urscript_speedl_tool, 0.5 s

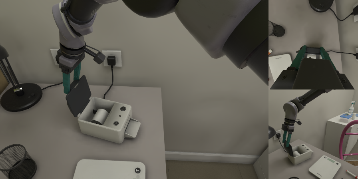R -213 442 503, -25 97 8, 31 0 95, 50. Camera 626, 0 68 73, 100 1 0

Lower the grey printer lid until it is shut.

speedl(in_tool([-0.127, 0.000, -0.028, 0.00, 0.06, -0.01]), a=5)
rq_move(102)
